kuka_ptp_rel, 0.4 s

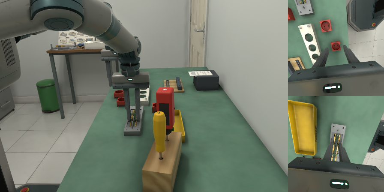R joints 104 12 -120 95 -78 63 -14, 598 -19 39, 1 0 -100, -100 1 -1, 23. L joints 108 52 -118 124 91 -72 159, 497 269 72, 0 0 -100, -100 0 0, 63. Torso joints 646. Base. Camera 697 -825 443, -6 93 -37, 100 5 -4

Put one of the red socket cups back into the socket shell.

R: PTP_REL {A1 0.07, A2 0.06, A3 0.01, A4 0.12, A5 0.00, A6 0.01, A7 0.05}
L: PTP_REL {A1 -4.27, A2 -0.75, A3 -1.40, A4 -0.98, A5 -4.70, A6 2.68, A7 1.37}
